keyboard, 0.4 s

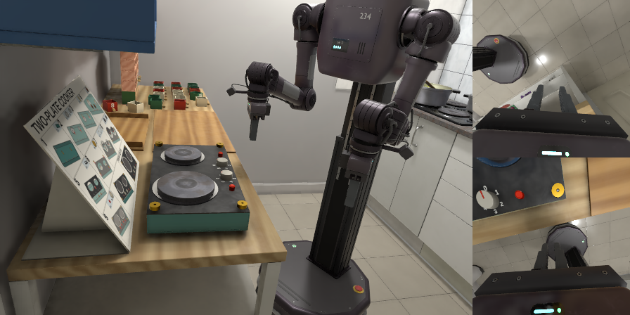R 92 375 1063, 0 100 0, -6 0 100, 12. L 322 390 715, 0 100 0, -45 0 -90, 31. Base. Camera 496, 4 40 92, 100 -10 0

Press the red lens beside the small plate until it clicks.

R> z59 L> z38
